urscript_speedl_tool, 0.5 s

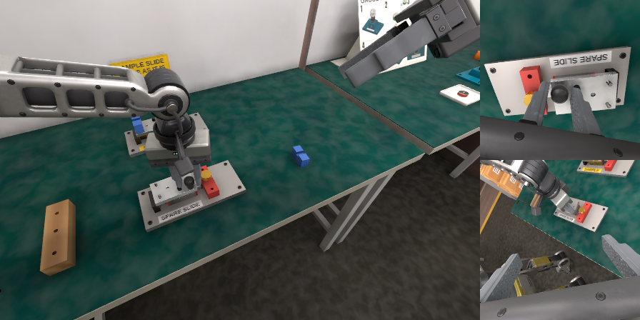R 145 132 282, -74 67 -1, 31 36 88, 110. L -112 389 308, 0 100 0, -99 0 -11, 30. Base. Camera 1284, 0 73 69, 100 0 0

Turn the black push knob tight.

speedl(in_tool([0.000, 0.000, 0.000, 0.00, 0.00, 0.00]), a=5) # right
rq_move(0) # right
speedl(in_tool([0.000, 0.000, 0.000, -0.01, 0.00, -2.16]), a=5) # left
rq_move(185) # left
set_base([0.000, 0.000, 0.000])
